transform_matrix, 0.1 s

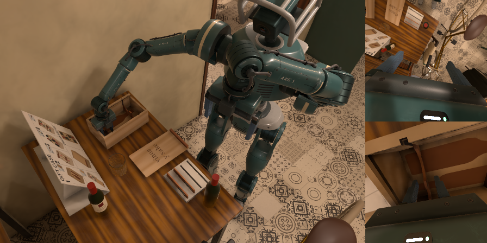R 402 -552 784, 0 0 -100, -98 20 0, 42. L 475 78 1420, 0 0 -100, 0 100 0, 110. Base. Camera 936 234 2025, -52 -33 -79, -57 82 4
right matrix: -0.199 -0.980 -0.001 0.402 -0.980 0.199 -0.005 -0.552 0.005 0.000 -1.000 0.784; gripper: 0.042
left matrix: -1.000 0.000 0.000 0.475 0.000 1.000 0.000 0.078 0.000 0.000 -1.000 1.420; gripper: 0.110
base: 0.000 0.000 0.000

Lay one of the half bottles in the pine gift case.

right matrix: -0.199 -0.980 -0.001 0.402 -0.980 0.199 -0.005 -0.552 0.005 0.000 -1.000 0.786
